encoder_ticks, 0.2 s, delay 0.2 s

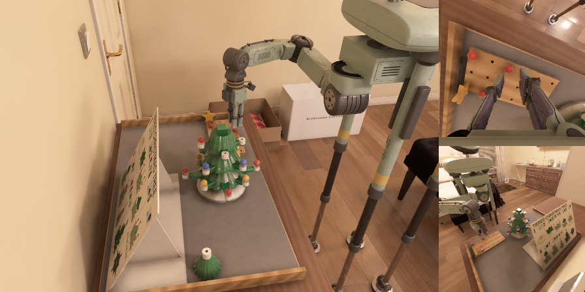R joints 90 95 -77 126 102 -97 17, 565 -166 82, 0 0 -100, -35 94 0, 30. Torso joints 599. Base. Camera 798 901 756, -13 -80 -59, -99 16 0
3071,3131,1166,3485,3207,948,2243,30,599,0,0,2048

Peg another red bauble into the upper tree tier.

3094,3102,1119,3500,3155,969,2212,30,598,0,0,2048
